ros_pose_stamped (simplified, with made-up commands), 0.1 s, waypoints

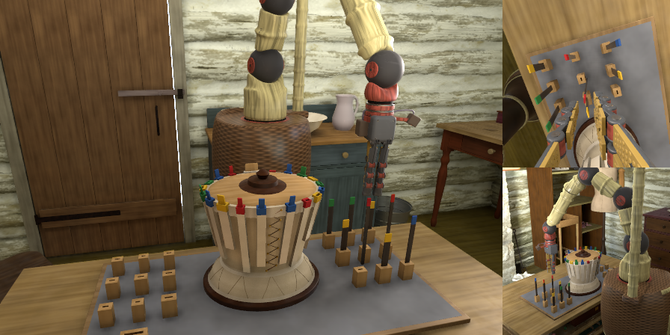R 574 -8 239, 0 0 -100, 88 -48 0, 23. Base. Camera 1141 -642 551, -84 44 -32, 47 88 0
pose: {position: {x: 0.5743, y: -0.0082, z: 0.2388}, orientation: {x: 0.859, y: 0.512, z: -0.003, w: 0.001}}
gripper: {position: 0.0226}
base: {forward: 0.0000, left: 0.0000, turn_left: 0.000}

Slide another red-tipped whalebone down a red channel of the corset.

pose: {position: {x: 0.5734, y: -0.0073, z: 0.2326}, orientation: {x: 0.872, y: 0.490, z: -0.003, w: 0.001}}
gripper: {position: 0.0158}
base: {forward: -0.0004, left: -0.0004, turn_left: -0.001}
